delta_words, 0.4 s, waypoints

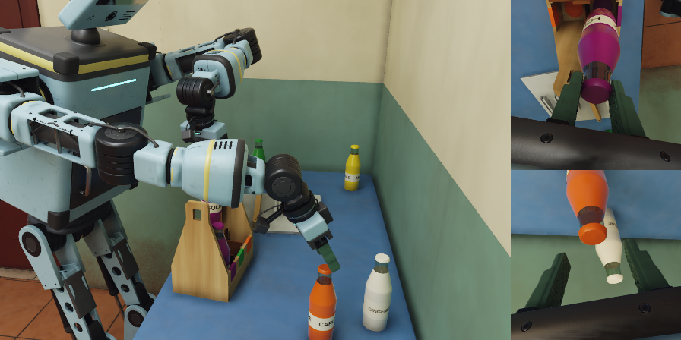R 153 489 801, 47 88 11, -24 0 97, 60. L -115 408 1122, 13 97 21, -86 0 51, 29. Base. Camera 697, 0 35 94, 100 -1 0

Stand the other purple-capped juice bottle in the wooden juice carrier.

R left 1 down 32 tipaway 0 L down 48 tipaway 0 close 28 B500500500
